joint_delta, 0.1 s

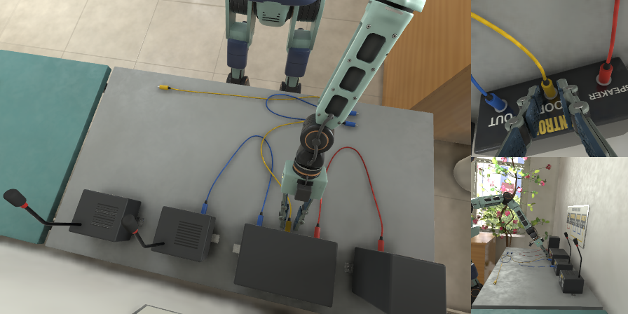R joints -41 69 -32 89 -44 -12 83, 711 168 56, 63 1 -78, 0 100 1, 25. Torso joints 416. Base. Camera 750 66 761, -26 -11 -96, -21 98 -6

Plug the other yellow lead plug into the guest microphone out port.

R488489492520509498499500 B500500500
